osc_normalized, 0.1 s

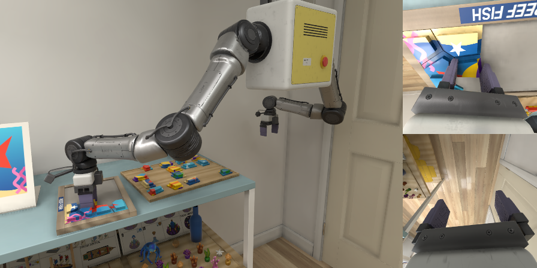R 338 -356 940, 0 0 -100, 0 -100 0, 94. L 274 674 892, 0 0 -100, 88 -47 0, 46. Base. Camera -565 893 1287, 75 -62 -23, -64 -77 -2

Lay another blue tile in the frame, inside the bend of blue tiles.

[0.000, 0.000, 0.000, 0.000, 0.000, 0.000, -1.00, -0.004, 0.003, -0.001, 0.000, 0.000, 0.000, 0.09, 0.000, 0.000, 0.000]
